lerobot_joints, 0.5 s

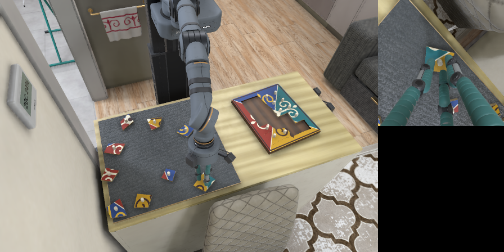R joints 6 6 77 41 -14 61 61, 767 -116 46, 17 0 -99, 99 -1 17, 25. Torso joints 887. Base. Camera 1136 -298 921, -56 19 -81, 31 95 0
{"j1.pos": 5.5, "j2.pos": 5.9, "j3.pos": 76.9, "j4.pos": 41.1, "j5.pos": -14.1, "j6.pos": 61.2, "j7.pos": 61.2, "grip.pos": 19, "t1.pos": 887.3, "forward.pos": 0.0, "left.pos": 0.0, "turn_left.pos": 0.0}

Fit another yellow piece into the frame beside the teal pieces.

{"j1.pos": 5.2, "j2.pos": 6.3, "j3.pos": 78.0, "j4.pos": 41.7, "j5.pos": -13.3, "j6.pos": 58.7, "j7.pos": 61.8, "grip.pos": 13, "t1.pos": 887.3, "forward.pos": 0.0, "left.pos": 0.0, "turn_left.pos": 0.0}
